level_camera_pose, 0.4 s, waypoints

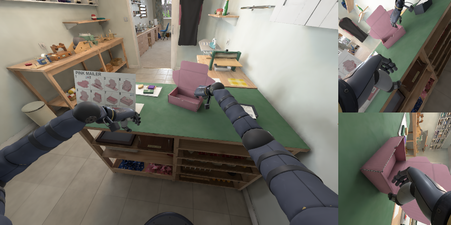R 235 465 681, 38 74 55, -84 3 54, 30, tips 15 24 124, 21 70 125, 4 68 125, -12 69 121, -27 70 109. L -175 423 368, 8 99 11, -58 14 -80, 33, tips 15 -23 125, 21 -71 125, 4 -71 125, -13 -71 121, -27 -74 109. Base. Head 2 42. Camera 548, 0 67 74, 100 0 0
R559616420538574555416503554030t500500500i500500500m500500500r500500500l500500500 L456606342508599511442514420033t500500500i500500500m500500500r500500500l500500500 B500500500 E500500

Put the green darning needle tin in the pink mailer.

R554610409534585540426498568041t500495501i500505501m500507500r500507500l500508500 Li500501500r500501500l500501500 E499500
